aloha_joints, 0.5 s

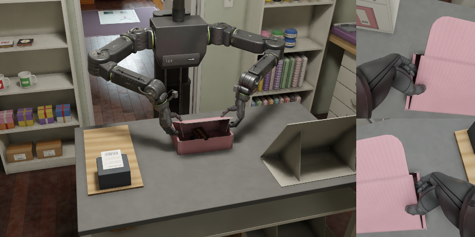R joints 88 47 -99 99 92 -56 98, 526 -105 110, -27 72 -64, 66 -34 -66, 43, tips 13 12 105, 18 67 105, 3 67 105, -11 68 102, -23 70 92. L joints 88 48 -99 99 92 -55 97, 527 108 110, -27 -72 -64, -67 -34 66, 33, tips 14 -16 104, 17 -62 105, 4 -61 105, -11 -59 102, -23 -60 92. Torso joints 752. Base. Camera 1842 -432 975, -83 20 -52, 23 97 1
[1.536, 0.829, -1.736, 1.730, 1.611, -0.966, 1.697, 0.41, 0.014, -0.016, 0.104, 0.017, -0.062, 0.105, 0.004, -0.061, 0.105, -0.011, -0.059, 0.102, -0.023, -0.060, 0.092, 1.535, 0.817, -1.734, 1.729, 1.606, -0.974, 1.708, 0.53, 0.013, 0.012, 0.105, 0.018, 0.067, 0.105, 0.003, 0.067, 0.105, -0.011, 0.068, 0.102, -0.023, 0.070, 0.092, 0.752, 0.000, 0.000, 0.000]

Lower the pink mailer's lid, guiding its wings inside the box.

[1.543, 0.850, -1.726, 1.731, 1.644, -0.989, 1.671, 0.43, 0.012, -0.015, 0.104, 0.018, -0.064, 0.105, 0.004, -0.062, 0.105, -0.011, -0.059, 0.102, -0.023, -0.060, 0.091, 1.527, 0.818, -1.731, 1.710, 1.622, -0.975, 1.684, 0.53, 0.013, 0.012, 0.105, 0.018, 0.065, 0.105, 0.003, 0.068, 0.105, -0.011, 0.068, 0.102, -0.023, 0.070, 0.091, 0.752, 0.000, 0.000, 0.000]
